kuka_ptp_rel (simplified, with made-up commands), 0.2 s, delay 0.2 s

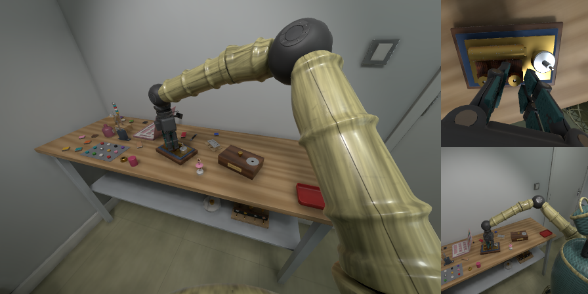R joints 128 -2 55 81 137 69 118, 736 215 73, 0 0 -100, -84 -55 0, 27. Torso joints 402. Head -2 35. Camera 138 -3 468, 82 -2 -57, -3 -100 0

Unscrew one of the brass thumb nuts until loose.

PTP_REL {A1 -1.99, A2 1.27, A3 3.03, A4 0.05, A5 -3.79, A6 1.73, A7 -14.14}
GRIP(11.0)
